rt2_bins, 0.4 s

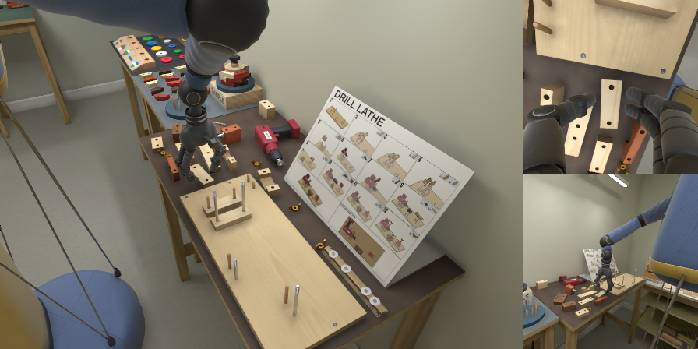R 567 -244 44, 1 0 -100, -100 -6 -1, 50, tips 0 -37 176, 15 36 178, -15 36 178. Base. Camera 244 -1098 749, 41 66 -63, 85 -53 0

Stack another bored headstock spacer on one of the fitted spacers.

0 128 128 112 128 128 128 169 128 128 128 128 128 128 128 128 128 128 128 128
